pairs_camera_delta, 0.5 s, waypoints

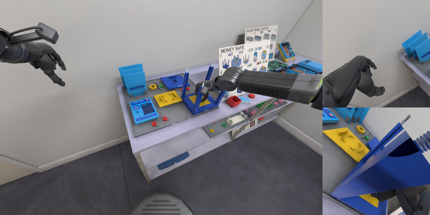R 224 -57 629, 8 61 79, -43 -69 58, 16, tips 15 25 124, 15 66 125, 7 45 63, -10 43 56, -22 42 51. L -347 -116 379, -9 48 87, 33 84 -43, 40, tips 15 -9 125, 15 -85 125, 6 -44 74, -10 -40 66, -21 -39 59. Base. Head 0 38. Camera 471, 0 -68 -73

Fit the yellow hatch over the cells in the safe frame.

R: position x=+0 y=+0 z=+0 rotation rx=+0.1 ry=+0.0 rz=-0.1 grip=+7 thumb thumb_x=+0 thumb_y=-6 thumb_z=+0 index index_x=+0 index_y=+6 index_z=+0 middle middle_x=+0 middle_y=+0 middle_z=+2 ring ring_x=+0 ring_y=-1 ring_z=+2 little little_x=+1 little_y=-1 little_z=+0 | L: grip=-1 thumb thumb_x=+0 thumb_y=+0 thumb_z=+0 index index_x=+0 index_y=+1 index_z=+0 middle middle_x=+0 middle_y=+0 middle_z=+0 ring ring_x=+0 ring_y=+0 ring_z=+0 little little_x=+0 little_y=+0 little_z=+0 | base forward=+0 left=+0 turn_left=+0.0
